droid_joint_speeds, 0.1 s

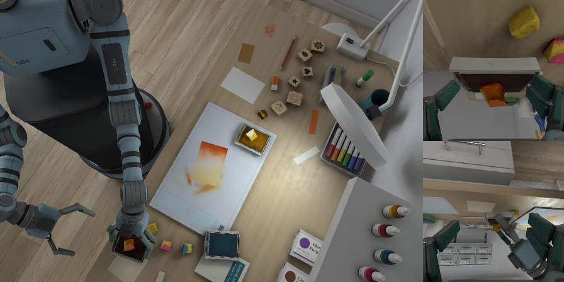R joints 31 -2 84 35 -81 -46, 551 -59 99, 47 61 -64, -79 61 0, 112. L joints 45 -9 54 14 -65 -33, 626 61 57, 53 -36 -77, 57 82 0, 111. Torso joints 281. Camera 664 313 1087, -27 8 -96, 29 96 0

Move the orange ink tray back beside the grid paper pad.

[0.00, 0.00, 0.00, 0.00, 0.00, 0.00, 0.07, -0.16, 0.20, 0.34, 0.07, -0.13, 0.12, 0.16, 0.000]
